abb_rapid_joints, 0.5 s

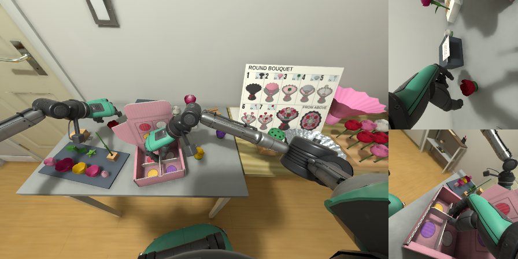R joints 55 34 -61 111 74 -64 -28, 407 38 58, 2 9 -100, 2 100 9, 0, tips 16 40 124, 24 51 125, 6 52 125, -10 43 56, -22 42 51. L joints 73 55 -74 88 78 -34 -52, 651 241 68, 54 20 -82, -35 94 1, 38, tips 15 -10 125, 15 -83 125, 6 -44 74, -10 -40 66, -21 -39 60. Torso joints 220. Base. Camera 148 -19 488, 64 -18 -75, -23 -97 3
T_ROB_R: MoveAbsJ [54.7,33.8,-60.7,110.6,74.0,-64.0,-27.6], vmax, fine, tool0;
T_ROB_R: g_MoveTo 0.0;
T_ROB_R: Set_thumb [15.6,39.6,124.4];
T_ROB_R: Set_index [24.3,51.1,125.5];
T_ROB_R: Set_middle [6.3,52.4,125.1];
T_ROB_R: Set_ring [-9.9,43.5,56.0];
T_ROB_R: Set_little [-22.0,42.1,51.3];
T_ROB_L: MoveAbsJ [73.0,55.5,-74.4,87.5,77.7,-34.5,-52.1], vmax, fine, tool0;
T_ROB_L: g_MoveTo 38.4;
T_ROB_L: Set_thumb [15.3,-10.2,124.5];
T_ROB_L: Set_index [15.5,-83.4,125.3];
T_ROB_L: Set_middle [6.1,-43.8,74.4];
T_ROB_L: Set_ring [-9.6,-40.1,66.3];
T_ROB_L: Set_little [-20.8,-39.0,59.6];
Set_torso [220.2];
Set_base [0.0,0.0,0.0];

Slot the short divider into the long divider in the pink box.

T_ROB_R: MoveAbsJ [54.6,33.8,-60.9,110.5,73.8,-63.9,-27.7], vmax, fine, tool0;
T_ROB_R: g_MoveTo 4.6;
T_ROB_R: Set_thumb [15.3,35.6,124.7];
T_ROB_R: Set_index [24.5,55.5,125.7];
T_ROB_R: Set_middle [6.4,56.0,125.5];
T_ROB_R: Set_ring [-10.0,43.2,56.1];
T_ROB_R: Set_little [-21.7,42.1,51.3];
T_ROB_L: MoveAbsJ [73.0,55.5,-74.4,87.6,77.6,-34.5,-52.1], vmax, fine, tool0;
T_ROB_L: Set_thumb [15.3,-10.3,124.6];
T_ROB_L: Set_index [15.4,-83.2,125.3];
T_ROB_L: Set_middle [6.1,-43.8,74.5];
T_ROB_L: Set_ring [-9.7,-39.5,66.2];
T_ROB_L: Set_little [-20.6,-39.0,59.7];
Set_base [0.1,-0.1,0.0];
